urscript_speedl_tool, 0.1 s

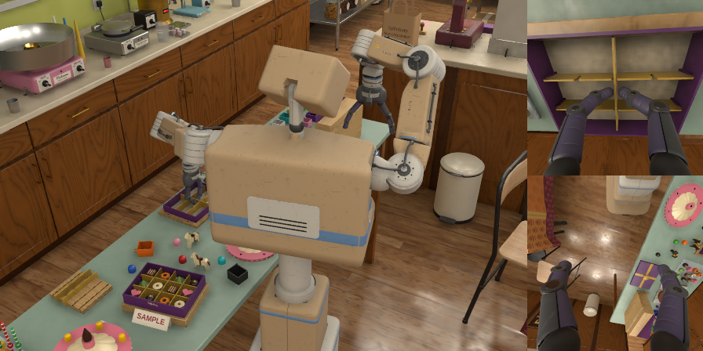R 311 856 1622, 0 100 0, -95 0 30, 126, tips 0 -74 146, 0 74 147. L -298 1270 1838, 3 100 5, -52 6 -85, 5, tips 0 13 145, 0 -10 146. Base. Camera 1298, -1 54 84, 100 3 0

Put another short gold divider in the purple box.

speedl(in_tool([0.000, 0.000, 0.000, 0.00, 0.00, 0.00]), a=5) # right
rq_move(0) # right
set_thumb([0.000, 0.000, 0.000]) # right
set_index([0.000, 0.000, 0.000]) # right
speedl(in_tool([0.000, 0.000, 0.000, 0.00, 0.00, 0.00]), a=5) # left
rq_move(241) # left
set_thumb([0.000, 0.000, 0.000]) # left
set_index([0.000, 0.000, 0.000]) # left
set_base([0.000, 0.000, 0.00])
